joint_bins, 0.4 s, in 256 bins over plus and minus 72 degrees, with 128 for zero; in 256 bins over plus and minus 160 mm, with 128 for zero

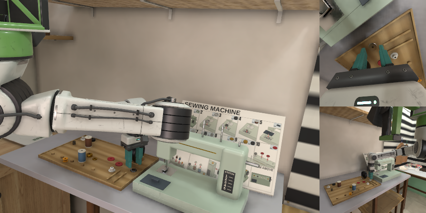R joints 44 85 -104 117 78 -80 -2, 805 50 48, 0 0 -100, -97 24 0, 37. Torso joints 421. Base. Camera 126 -556 540, 78 57 -27, 60 -79 6

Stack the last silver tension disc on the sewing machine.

128 125 125 126 124 130 127 100 128 128 128 128
